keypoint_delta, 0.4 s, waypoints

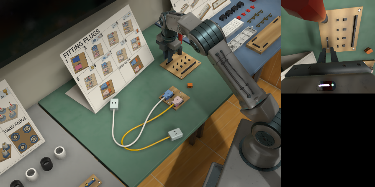R 101 1122 1181, 0 100 0, 71 0 -70, 14. Base. Camera 1932, -2 76 65, 100 2 0

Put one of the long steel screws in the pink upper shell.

R500514500
